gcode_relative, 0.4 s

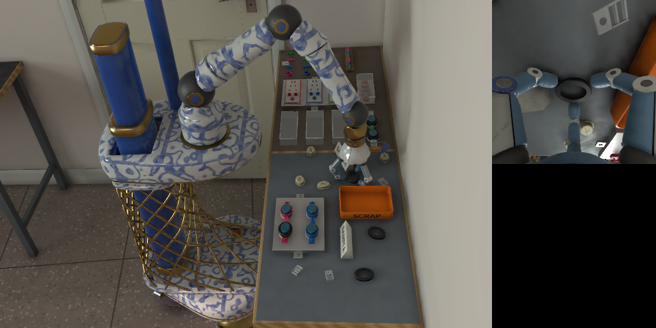R 524 -77 760, 0 0 -100, -41 -91 0, 50, tips 0 -33 133, 29 17 133, -28 16 133. Base. Camera 451 -1405 2035, -14 73 -67, 99 10 -11

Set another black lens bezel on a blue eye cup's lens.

G91 G1 X0.0 Y0.0 Z0.0 A0.0 B0.0 C0.0 S27.3
M100 (thumb) 0.0 1.5 -0.5
M100 (index) -5.9 -3.3 -1.6
M100 (middle) 5.5 -3.1 -1.5
